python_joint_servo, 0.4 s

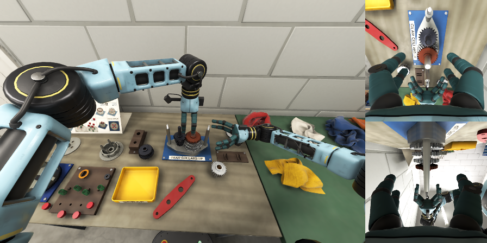R joints 63 62 -90 82 -3 64 -26, 490 -175 120, 8 99 -9, -100 8 0, 112, tips 19 -66 131, 19 66 131, -19 66 131, -19 -66 131. L joints 111 1 -105 67 -65 86 58, 494 -43 199, -1 1 -100, 100 -8 -1, 79, tips 19 47 131, 19 -47 131, -19 -48 131, -19 47 131. Torso joints 717. Base. Head -2 45. Camera 136 -6 561, 71 -3 -70, -4 -100 0
right.servo_j([1.098, 1.090, -1.572, 1.427, -0.044, 1.120, -0.456])
right.gripper.move(0.112)
right.move_thumb(0.019, -0.066, 0.131)
right.move_index(0.019, 0.066, 0.131)
right.move_middle(-0.019, 0.066, 0.131)
right.move_ring(-0.019, -0.066, 0.131)
left.servo_j([1.931, 0.019, -1.837, 1.177, -1.137, 1.495, 1.005])
left.gripper.move(0.079)
left.move_thumb(0.019, 0.047, 0.131)
left.move_index(0.019, -0.047, 0.131)
left.move_middle(-0.019, -0.048, 0.131)
left.move_ring(-0.019, 0.047, 0.131)
torso.move(0.717)
base.move(0.000, 0.000, 0.000)
head.move(-0.038, 0.778)

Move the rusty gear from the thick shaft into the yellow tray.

right.servo_j([1.098, 1.089, -1.572, 1.428, -0.044, 1.118, -0.455])
right.gripper.move(0.111)
left.servo_j([1.808, -0.078, -1.896, 1.100, -1.202, 1.383, 1.019])
left.gripper.move(0.078)
left.move_ring(-0.019, 0.048, 0.131)
